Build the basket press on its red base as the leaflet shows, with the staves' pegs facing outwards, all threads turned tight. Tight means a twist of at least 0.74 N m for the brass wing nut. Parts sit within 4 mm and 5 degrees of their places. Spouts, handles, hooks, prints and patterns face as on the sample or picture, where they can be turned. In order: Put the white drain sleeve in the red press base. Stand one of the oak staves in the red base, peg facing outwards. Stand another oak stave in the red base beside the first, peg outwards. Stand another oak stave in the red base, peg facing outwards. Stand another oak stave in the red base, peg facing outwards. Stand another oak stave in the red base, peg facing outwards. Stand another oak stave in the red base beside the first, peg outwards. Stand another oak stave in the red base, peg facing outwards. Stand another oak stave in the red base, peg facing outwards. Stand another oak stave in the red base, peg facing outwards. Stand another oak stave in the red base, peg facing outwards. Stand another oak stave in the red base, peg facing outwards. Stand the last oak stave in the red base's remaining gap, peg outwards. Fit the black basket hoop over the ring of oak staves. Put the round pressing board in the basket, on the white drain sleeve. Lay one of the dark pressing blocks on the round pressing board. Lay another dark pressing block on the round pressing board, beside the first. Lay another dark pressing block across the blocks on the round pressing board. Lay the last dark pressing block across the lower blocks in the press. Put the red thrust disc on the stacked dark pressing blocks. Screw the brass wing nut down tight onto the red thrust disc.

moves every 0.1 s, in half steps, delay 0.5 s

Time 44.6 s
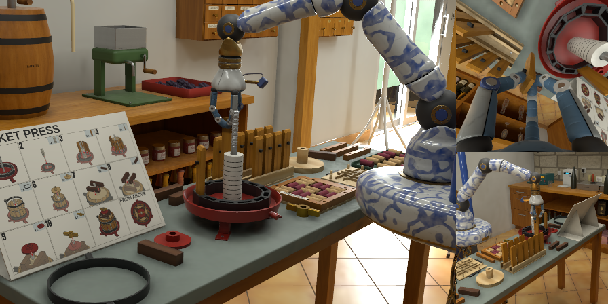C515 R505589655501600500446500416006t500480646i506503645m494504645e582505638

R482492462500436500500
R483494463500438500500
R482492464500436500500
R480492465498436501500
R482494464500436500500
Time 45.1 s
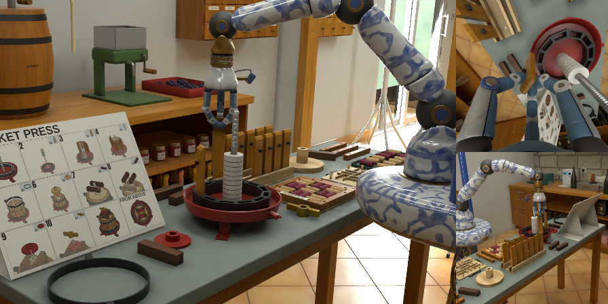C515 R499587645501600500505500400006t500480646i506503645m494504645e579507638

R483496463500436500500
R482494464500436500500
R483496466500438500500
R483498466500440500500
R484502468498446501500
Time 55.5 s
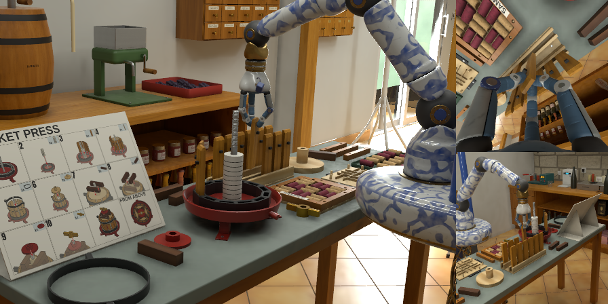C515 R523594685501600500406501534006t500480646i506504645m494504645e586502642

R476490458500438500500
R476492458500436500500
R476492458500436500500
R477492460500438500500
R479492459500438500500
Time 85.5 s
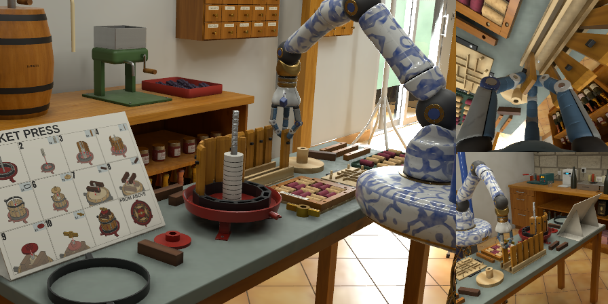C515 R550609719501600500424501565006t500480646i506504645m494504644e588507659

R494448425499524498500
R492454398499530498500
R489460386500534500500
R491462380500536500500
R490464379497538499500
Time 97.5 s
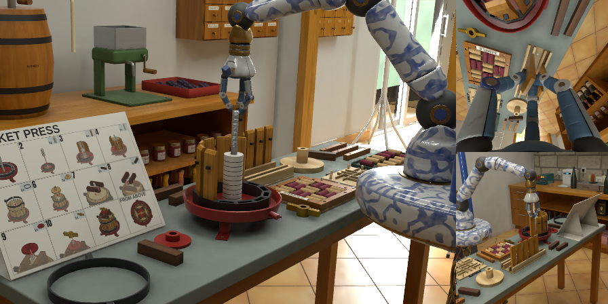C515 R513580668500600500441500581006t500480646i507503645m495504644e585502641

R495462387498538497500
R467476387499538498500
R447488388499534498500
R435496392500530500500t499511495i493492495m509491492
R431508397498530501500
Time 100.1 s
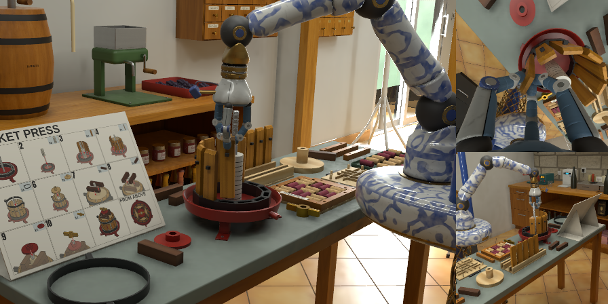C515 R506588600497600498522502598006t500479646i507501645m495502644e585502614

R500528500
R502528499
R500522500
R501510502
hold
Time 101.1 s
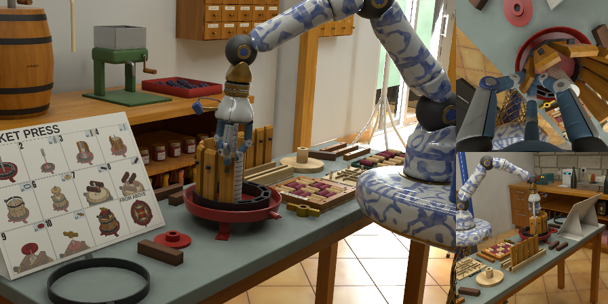C515 R507598601494600497524504597006t500479646i507502645m495502644e584503614

Rt500495499i503502500m496502500
Rt500492501i502502501m495503502
Rt500491501i501502501
Ri501502501m498501502
Rt500497501
Rm500500501
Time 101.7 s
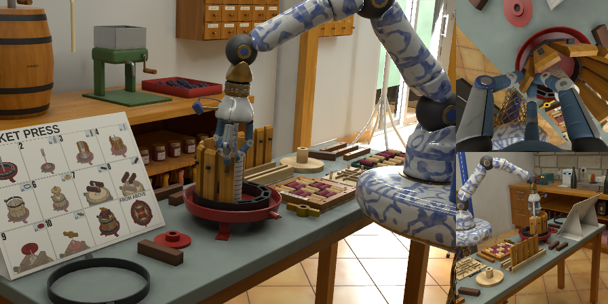C515 R507598601494600497524504597013t500475645i510503645m493504644e584503614

Ri500501500
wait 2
R500480500
R500454500
R501422502
R503400505500498500500
R507390524502492499500
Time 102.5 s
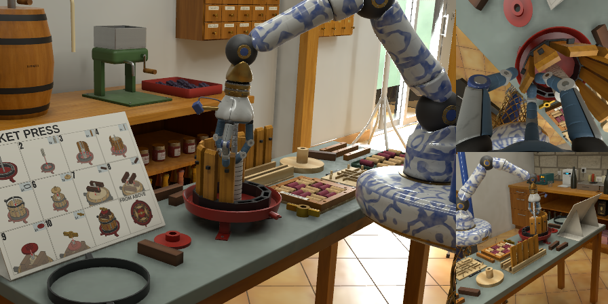C515 R507598601494600497524504597025t500465647i512506646m488506647e584503614

R510394550502484499500
R516424583502474499500
R524458609502466496500
R526484621502462496500
R522500626503462498500
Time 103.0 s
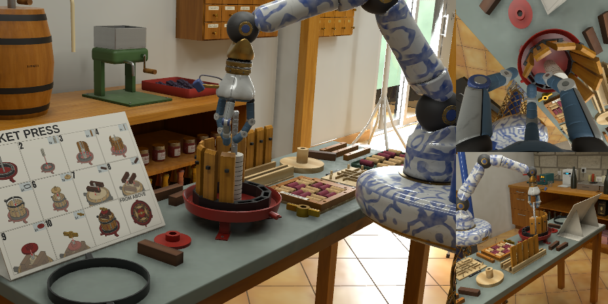C515 R507583601494600497524505597025t500465647i512507646m488506647e589499615

R518514626505460497500
R509524624505458497500
R498536621503458498500
R491546616503460498500
R482556612503460498500
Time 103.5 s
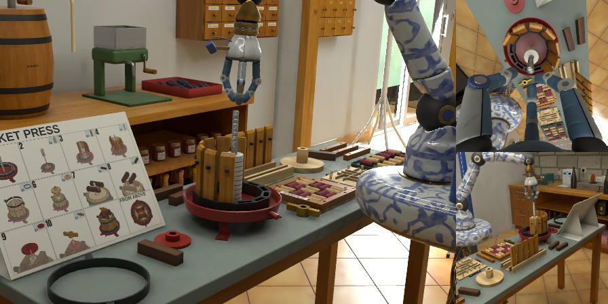C515 R512565624496600497498503600025t500465647i512507646m488506647e596494625

R475562609503460498500
R473566606503460501500
R473566601503462501500
R474562591502466499500
R478556578502470499500
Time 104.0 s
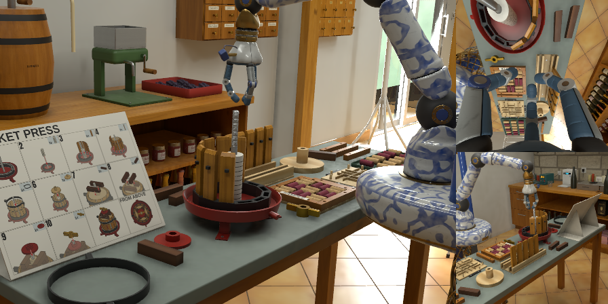C515 R514573658499600498460502592025t500465647i512507646m488506647e592497636

R485544550503480501500
R492530526503490501500
R496514509
hold
hold
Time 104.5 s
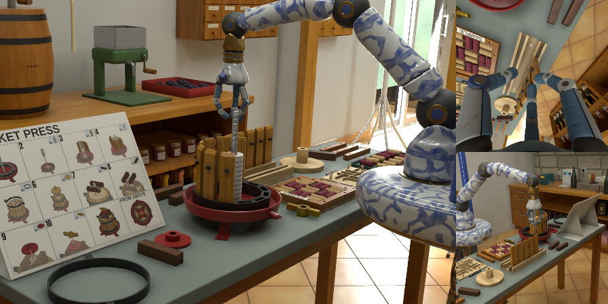C515 R507591686501600498430502572025t500465647i512507646m488506647e579512652

hold
hold
R502516499t500503500m501500500
R503532501t500509500
R503540501t500512500
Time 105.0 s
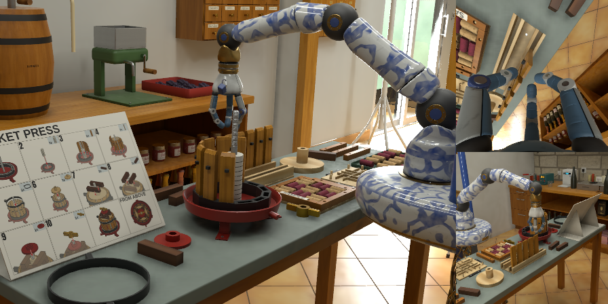C515 R505598694501600499424501565025t500465647i512507646m488506647e575519657

R502540499t500512500
R502534496t500513500
R502526496t500501499i498499499m502499499
R502514499501500502500t500503497i492495496m509495496
Rt500507495i486492493m514491492
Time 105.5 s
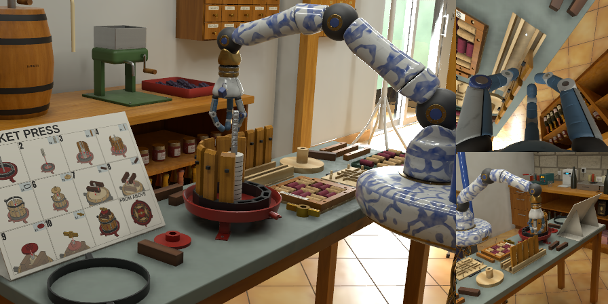C515 R505601694501600499424501565023t500468647i512507646m489506647e575519657

Rt500510495i486491492m515491491
Rt500510496i490493494m510493494
Ri489493493m511493493
hold
hold
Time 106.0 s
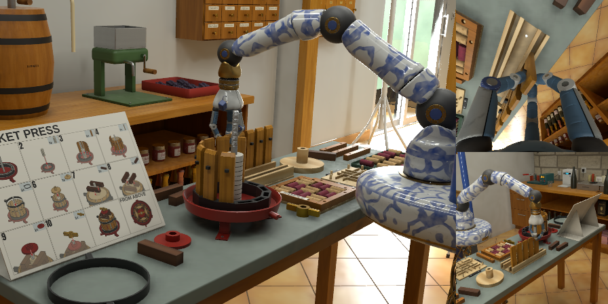C515 R506609693501600500424501565012t500480646i510506645m491506646e574520657

R500480500
R502458499
R504442495500502500500
R507434489
R523430464500506500500
R540430438500512500500
R551432420499514498500
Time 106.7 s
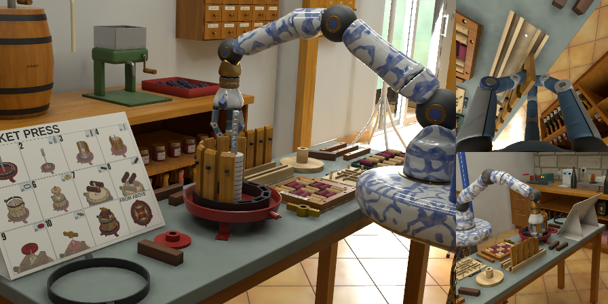C515 R506607693500600500424500565006t500480645i506504644m494504645e574520657

R556436412499516498500
R557438407499516498500
R558438404499516498500
R551440401499518498500
R542446397499518498500
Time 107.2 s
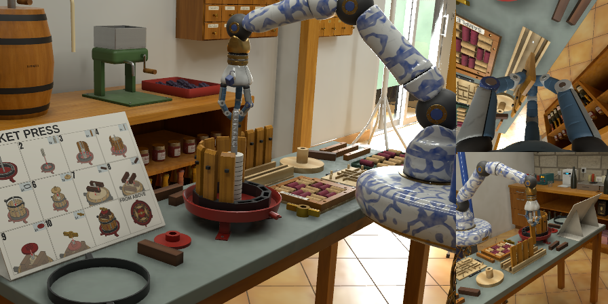C515 R512588684500600500428500570006t500480645i506504644m494504645e582508651

R528454389499518498500
R512464382499518498500
R493478379499518498500
R478488379497518499500
R468494380497518499500
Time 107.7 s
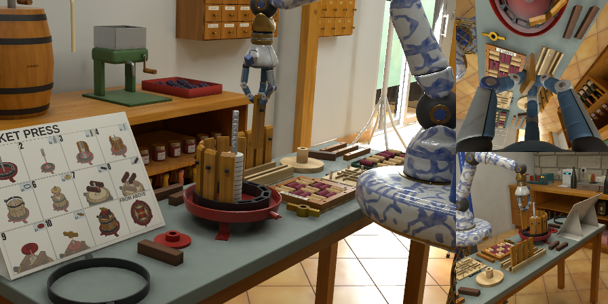C515 R526572658500600501440499580006t500480645i506504644m494504645e601492636

R463502380499516498500
R463524388499514498500
R466546397498514501500
R475572429498510501500
R485588458498506501500e470518476
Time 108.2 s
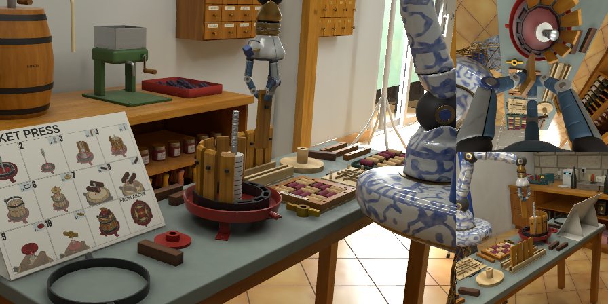C515 R526565626500600501454500589006t500480645i506504644m494504645e607489627

R493578483
R500554496
R501526502
R501508502
hold
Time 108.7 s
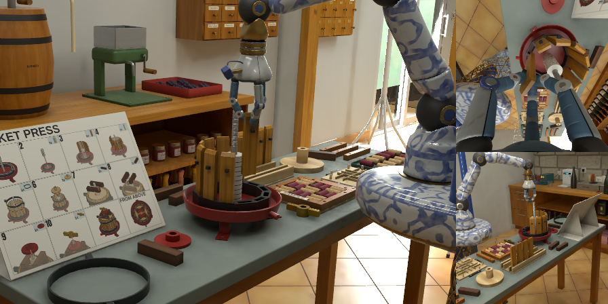C515 R517577600502600501465500594006t500480645i506504644m494504645e594495619

hold
R496506509498500501500
R496514516496500500500
R496516514
R499514505
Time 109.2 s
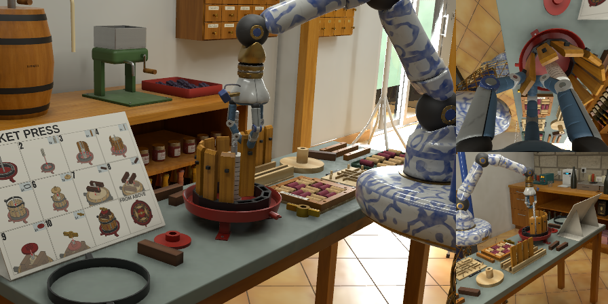C515 R517587599501600501466500594006t500480645i506504644m494504645e591497617

R499514503
R501516502
R501520502
R500526500
R500528500
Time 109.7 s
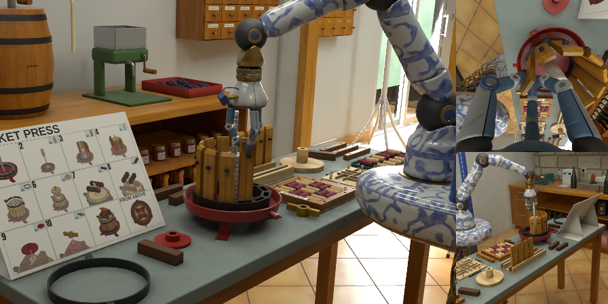C515 R516589601501600498466502594006t500480645i506504644m494504645e590498618

R500524500
R500514500
hold
hold
hold
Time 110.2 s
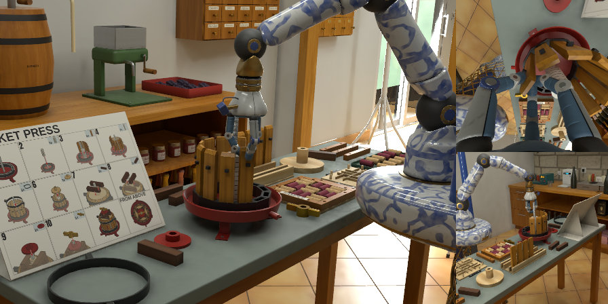C515 R516596601501600499466502594006t500480645i506504644m494504645e588499618

Rt500496499i506503503m494503502
hold
Rt500496499i505503502
Rt500495499i503502501m496501501
Rt500492501m498501500
Rt500490502
Rt500492502
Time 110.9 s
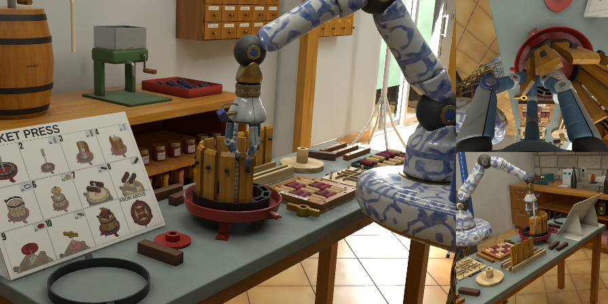C515 R516599601501600499466502594006t500480645i506504644m494504645e587500618

Rt500495501
hold
hold
R500480500
R500458500
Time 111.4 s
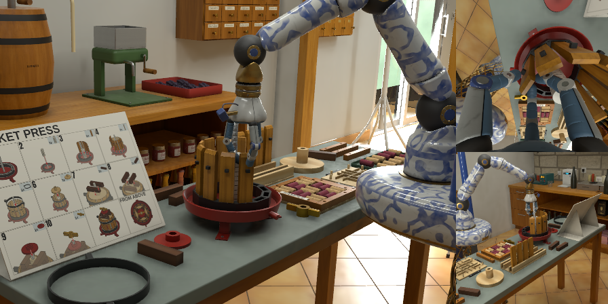C515 R516598601501600499466502594023t500469645i512507647m488507646e587500618

R501428502
R500404504
R498392520499498498500
R491394540499496498500
R481420571500490500500
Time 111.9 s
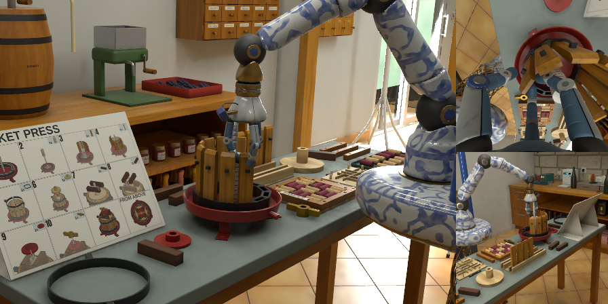C515 R516597601501600499466502594026t500464646i512507647m488507646e588499618

R474450598500486500500
R472478616502484499500
R472496620502484499500
R474504619500484500500
R477512620500484500500
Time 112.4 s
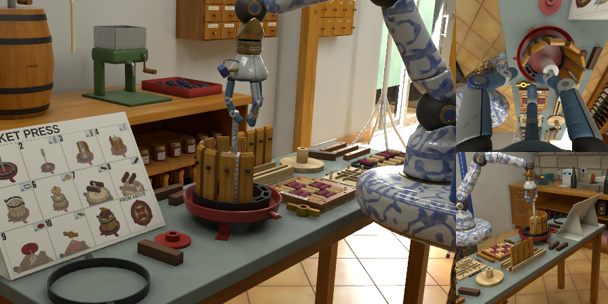C515 R515572606501600498465502593026t500464646i512507647m488507646e594495620

R484522620503484501500
R493530620503482501500
R502538615501482502500
R509548611501484502500
R516556607503484501500
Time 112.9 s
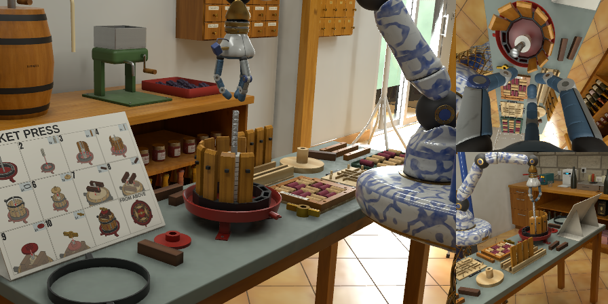C515 R508566636502600497451503587026t500464646i512507647m488507646e588499630

R519560605503484501500
R521562604501484502500
R520560602501484502500
R519556593501486502500
R516550579502488499500
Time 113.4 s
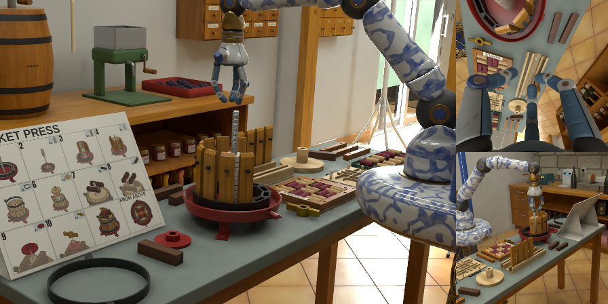C515 R507575668501600498438503578026t500464646i512507647m488507646e583505643

R509540552502492499500
R504530528
R503514510501498502500
hold
hold
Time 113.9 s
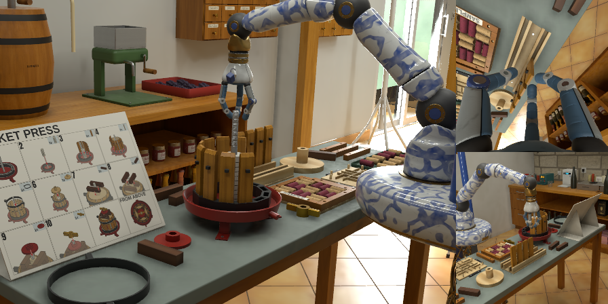C515 R512592695501600498427502568026t500464646i512507647m488507646e581512657

R500500500
R500502500t500502500i499499499m501499500
R497514499t500508500i499499499
R496528500502502499500t500511500i499499500
R497536499t500511500
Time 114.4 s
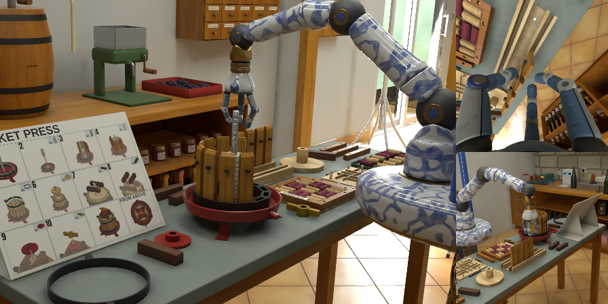C515 R514598703501600499424501565026t500464646i512507647m488507646e580516662

R502538499t500512500
R503532498t500512500
R503526498t500501499i497498498m503498499
Rt500502497i490494495m509494496
R502506499t500507495i485490491m514491492
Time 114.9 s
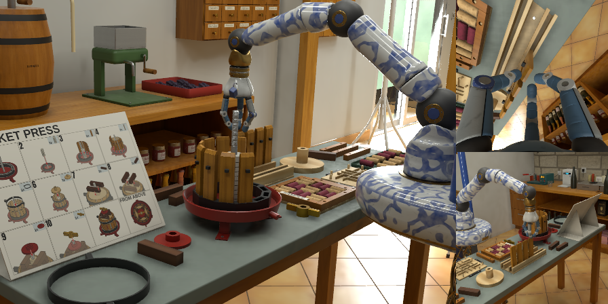C515 R513602703501600499424501565019t500473646i511506646m489506646e579517662

Rt500510495
R500500500t500511496i491493495m511493493
Rt500510496i489493493
Rt500509496
hold
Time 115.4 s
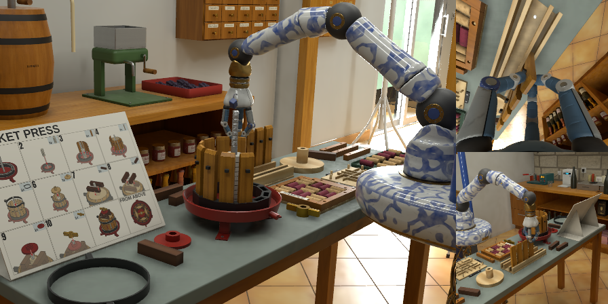C515 R514609702501600499424501565010t500480646i508505645m491506645e578518662

hold
R500482500
R500462500
R501444497
R505436488
R516438460
R526446429
